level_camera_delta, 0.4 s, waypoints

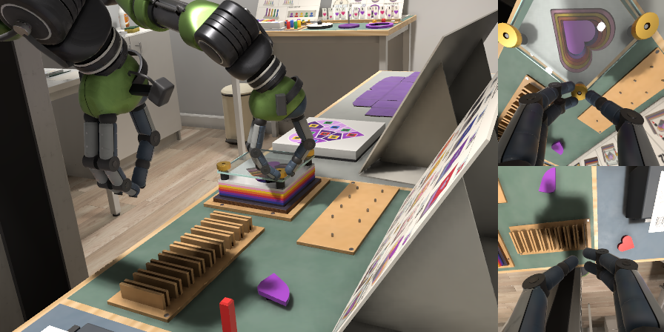R -163 243 617, 0 100 0, -49 0 -87, 7, tips 0 -13 145, 12 11 146, -12 11 146. L 25 335 851, -1 100 0, 99 1 11, 12, tips 0 15 144, 12 -17 147, -12 -11 145. Base. Camera 414, -3 36 93, 100 8 0

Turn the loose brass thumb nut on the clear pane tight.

R500500500500500500501t500500500i500499500m500499500 L499500503500500500503t500502500i500498500m500498500 B500500500
